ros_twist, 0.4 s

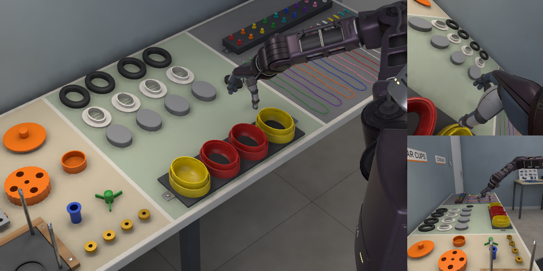R 326 -566 73, 0 0 -100, 70 -72 0, 68, tips 12 -1 104, 20 80 105, 5 80 105, -8 34 55, -18 33 50. Base. Camera 311 667 1061, 7 -74 -67, -100 -8 -1

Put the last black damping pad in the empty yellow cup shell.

twist: {linear: {x: 0.026, y: -0.223, z: -0.024}, angular: {x: -0.01, y: 0.01, z: -0.03}}
gripper: {position: 0.068}
thumb: {thumb_x: 0.000, thumb_y: 0.000, thumb_z: 0.000}
index: {index_x: 0.000, index_y: 0.000, index_z: 0.000}
middle: {middle_x: 0.000, middle_y: 0.000, middle_z: 0.000}
ring: {ring_x: 0.000, ring_y: 0.000, ring_z: 0.000}
little: {little_x: 0.000, little_y: 0.000, little_z: 0.000}
cmd_vel: {linear: {x: 0.000, y: 0.000}, angular: {z: 0.000}}
